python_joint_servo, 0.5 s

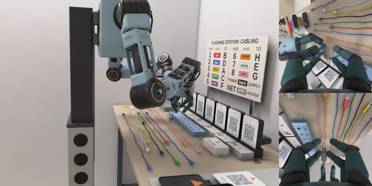R joints 4 19 -35 119 38 -93 -134, 337 -27 147, 0 42 -91, -100 0 0, 20, tips 19 -19 131, 19 18 131, -19 9 128, -19 -17 131. L joints -5 26 -20 126 60 -84 -53, 329 45 197, 0 -70 -71, -1 71 -70, 36, tips 19 26 131, 19 -26 131, -19 -26 131, -19 26 131. Torso joints 840. Base. Camera -70 -1040 407, 20 96 -18, 98 -20 3
right.servo_j([0.067, 0.339, -0.603, 2.085, 0.659, -1.617, -2.338])
right.gripper.move(0.020)
right.move_thumb(0.019, -0.019, 0.131)
right.move_index(0.019, 0.018, 0.131)
right.move_middle(-0.019, 0.009, 0.128)
right.move_ring(-0.019, -0.017, 0.131)
left.servo_j([-0.095, 0.450, -0.344, 2.201, 1.052, -1.462, -0.922])
left.gripper.move(0.036)
left.move_thumb(0.019, 0.026, 0.131)
left.move_index(0.019, -0.026, 0.131)
left.move_middle(-0.019, -0.026, 0.131)
left.move_ring(-0.019, 0.026, 0.131)
torso.move(0.840)
base.move(0.000, 0.000, 0.000)

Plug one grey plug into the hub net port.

right.gripper.move(0.021)
right.move_middle(-0.019, -0.006, 0.121)
right.move_ring(-0.019, -0.003, 0.126)
left.servo_j([-0.039, 0.361, -0.455, 2.097, 0.944, -1.466, -0.784])
left.gripper.move(0.020)
left.move_thumb(0.019, 0.017, 0.131)
left.move_index(0.019, -0.019, 0.131)
left.move_middle(-0.019, -0.019, 0.131)
left.move_ring(-0.019, 0.016, 0.131)
